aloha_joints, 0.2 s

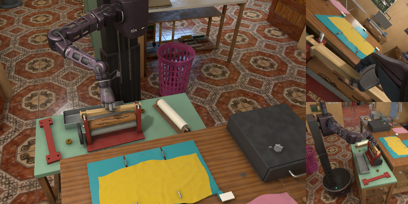R joints 65 83 -82 112 47 -53 63, 463 -378 198, 1 1 -100, 96 -29 0, 16, tips 13 24 104, 18 53 105, 4 53 105, -8 34 49, -18 34 44. Torso joints 741. Base. Camera 1332 -777 1080, -60 45 -66, 58 81 2
[1.138, 1.442, -1.439, 1.958, 0.816, -0.925, 1.094, 0.20, 0.013, 0.024, 0.104, 0.018, 0.053, 0.105, 0.004, 0.053, 0.105, -0.008, 0.034, 0.049, -0.018, 0.034, 0.044, 0.741, 0.000, 0.000, 0.000]

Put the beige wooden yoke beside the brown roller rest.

[1.181, 1.467, -1.400, 1.987, 0.887, -0.986, 1.042, 0.01, 0.017, 0.055, 0.090, 0.017, 0.036, 0.098, 0.004, 0.037, 0.098, -0.008, 0.035, 0.048, -0.018, 0.034, 0.043, 0.742, 0.000, 0.000, 0.000]
